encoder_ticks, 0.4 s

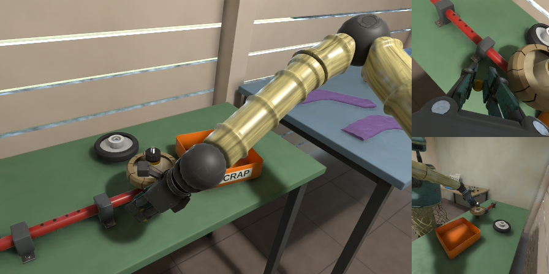R joints 118 41 56 126 56 57 87, 724 -91 86, 61 11 -78, 18 -98 1, 21. Torso joints 576. Camera 347 275 628, 43 -72 -54, -82 -56 9
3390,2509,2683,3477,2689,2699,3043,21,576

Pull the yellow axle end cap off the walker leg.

3336,2497,2666,3474,2614,2686,3081,0,576
